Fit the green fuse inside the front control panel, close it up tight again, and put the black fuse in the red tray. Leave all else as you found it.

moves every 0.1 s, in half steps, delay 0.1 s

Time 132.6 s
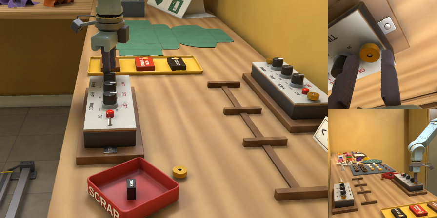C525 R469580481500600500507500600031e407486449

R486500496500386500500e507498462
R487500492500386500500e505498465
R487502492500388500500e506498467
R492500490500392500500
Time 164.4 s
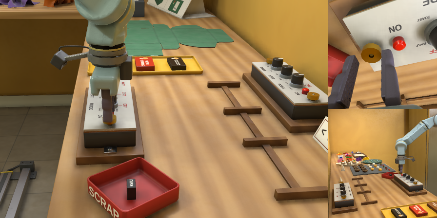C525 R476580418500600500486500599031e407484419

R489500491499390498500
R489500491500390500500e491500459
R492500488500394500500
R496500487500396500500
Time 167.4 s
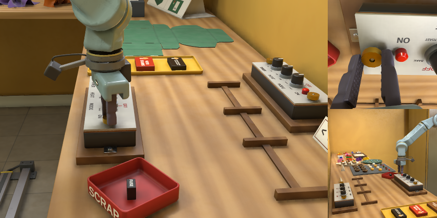C525 R476582418500600500473500596024e408484418

R512498498502614499500
R511498494503618501500
R508498493503618501500
R508500491503616501500
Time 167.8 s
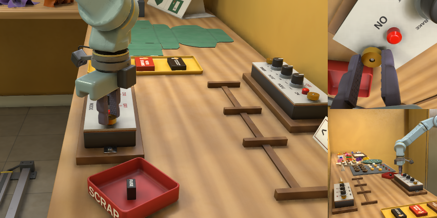C525 R479582417500600500556500583024e410486425

R505500490503616501500
R503500489500616500500
R498500488500618500500e504506526
R496500489501618502500
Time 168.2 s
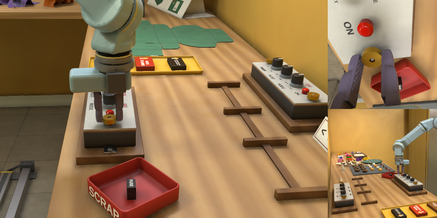C525 R480582415500600500600500509024e412487432

R492500490503618501500
R491500490503618501500
R489500493501618502500
R488500496501608502500
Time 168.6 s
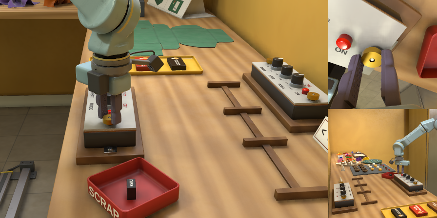C525 R479582413501600500569499428024e413489439

R491500499503562501500
R496500499503520501500
hold
hold
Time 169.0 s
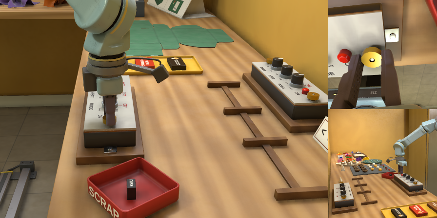C525 R478582412501600499525499403024e414490444

R499500498501498502510
R501498496501490502506
R506494498501450502500
R510490505500406500500
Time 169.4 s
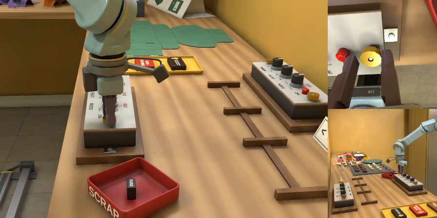C525 R478581411500600499532499405031e414490444

R511490509500384500500
R509494510500384500500
R508498512499382498500
R504498513499384498500
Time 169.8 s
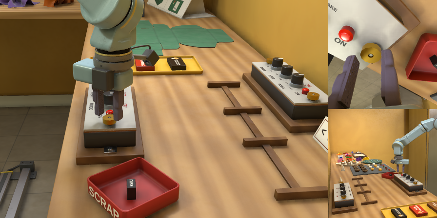C525 R480580413500600500592500462031e413488436

R501498515500382500500
R499500515500382500500
R494500515500382500500
R489500512497382499500
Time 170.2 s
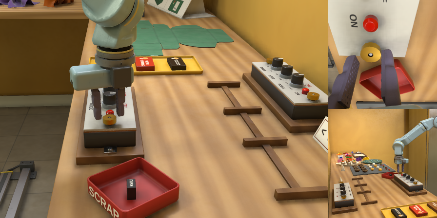C525 R480580416500600500588500548031e411486429

R488500508499382498500
R487500506500384500500
R487500504498384501500
R486500502499388498500
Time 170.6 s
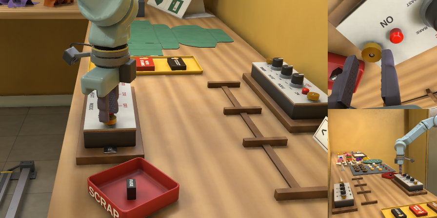C525 R478580418500600500517500598031e409485423

R485500499499390498500
R485502494498390501500
R489500491498390501500
R490500489500392500500e493500458
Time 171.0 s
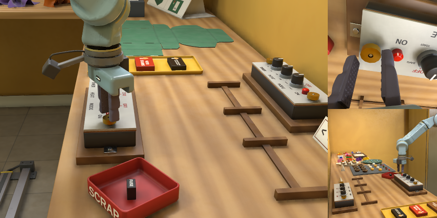C525 R475580418500600500438500578031e406483416

R492500488500392500500
R496500487500394500500
R498500488500394500500
R500500487500394500500
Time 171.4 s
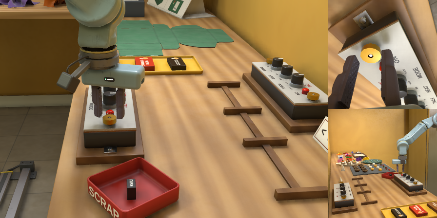C525 R473580415500600500400500508031e405484408

R503502489500394500500
R507506489500392500500
R509510489500400500500
R506508494500440500500
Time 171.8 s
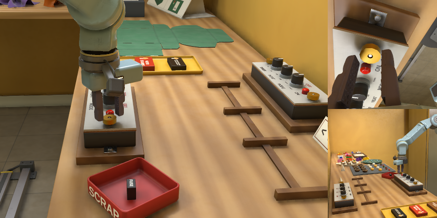C525 R474581412500600500425500434031e405486400

R501508497500478500500
hold
hold
hold
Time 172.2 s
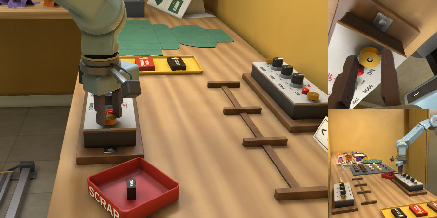C525 R475582412500600500438500421031e406488398

R501500504500500500488
R504500505500508500500
R500500506500546500500
R496500508500586500500
R497500509500604500500
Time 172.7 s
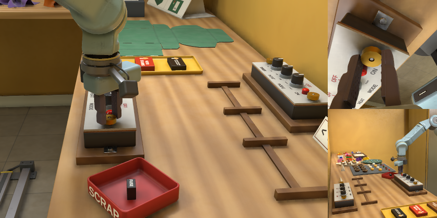C525 R475582413500600500428500431025e406487399

R497500511502608499500
R499500511500608500490
R501500510500608500500
R503500510500610500500
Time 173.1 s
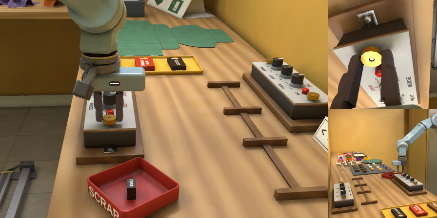C525 R474582415500600500400500503025e406485407

R505500509500610500500
R507500508500610500500
R508500506500612500500
R510500505501614502500
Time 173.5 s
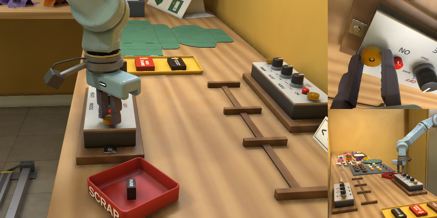C525 R475582417500600500435500576024e407484415

R509498501501614502500
R510498499503618501500
R510498497503620501500
R509500495503620501500
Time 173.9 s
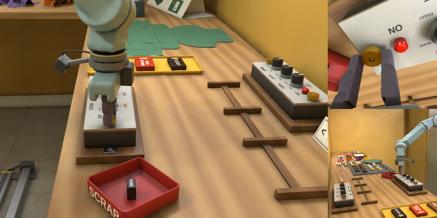C525 R478582418500600500516500599024e409485422

R506500494503616501500
R506500492503616501500
R503500491503620501500
R501500489503618501500
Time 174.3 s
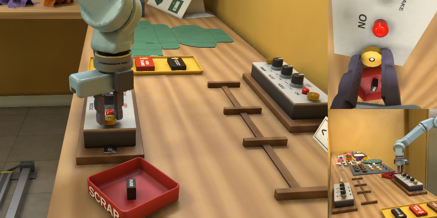C525 R480582416500600500587500549024e411486429

R499500490503618501500
R495500491503616501500e504506526
R493500492501616502500e505506528
R491500492503618501500
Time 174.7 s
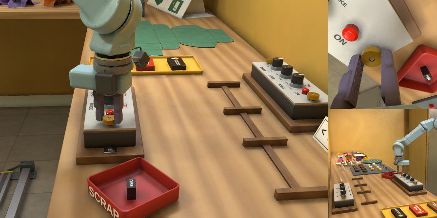C525 R480582413501600500593499462024e413488436

R490500495503620501500
R491500497503604501500
R494500500503556501500
R498500501503518501500
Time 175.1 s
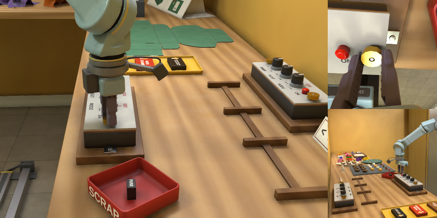C525 R478582412501600499533499406024e414490444

hold
hold
R501500497501500502510
R503498497501492502506
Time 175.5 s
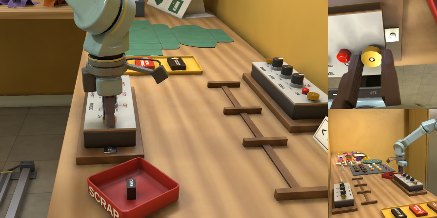C525 R477582412501600500525499403024e414490445

R508494499500450500500
R509490503500406500500
R511490507500386500500
R511494509500382500500
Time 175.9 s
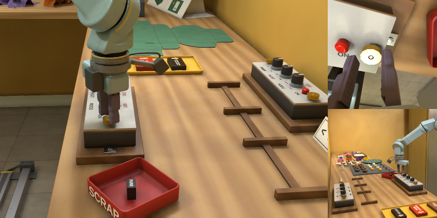C525 R479581412500600500566500425031e414489441

R508496512499382498500
R504498513499380498500
R499500515500382500500
R497500516500384500500
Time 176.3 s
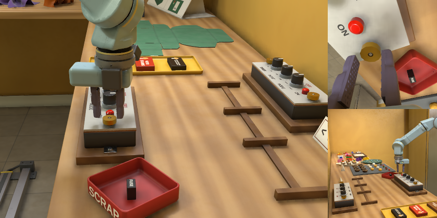C525 R481580415500600500600500506031e412487433

R494500515498382501500
R491500511497380499500
R489500510499382498500
R485500507500382500500
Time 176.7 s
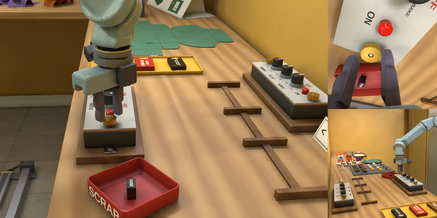C525 R479580418500600500558500581031e410485426

R485500505500384500500
R485500501500388500500
R486500496499388498500
R488500496499388498500
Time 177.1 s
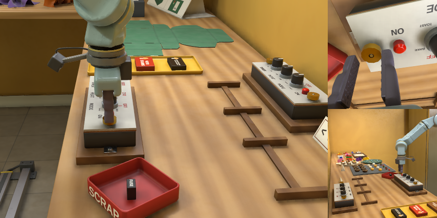C525 R476580418500600500475500597031e407484420

R487500494498388501500
R488500489498388501500
R494502487500390500500
R495500485500392500500
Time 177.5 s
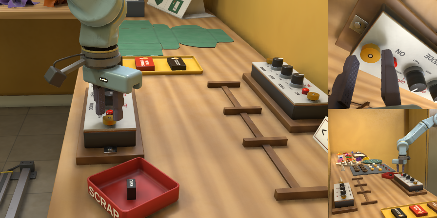C525 R473580416500600500411500545031e405483413

R498500486500392500500
R500500487500392500500
R505502490500394500500e501514458
R507506489500394500500
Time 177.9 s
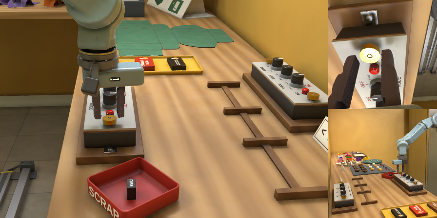C525 R473580414500600500406500466031e405484405

R507510489500406500500
R504508494500444500500
R501506497
R500504500500498500500
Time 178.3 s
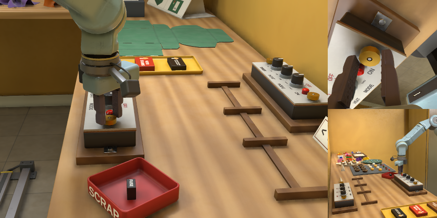C525 R474582412500600500438500422031e406488398

hold
hold
R501500502500500500488
R503500503
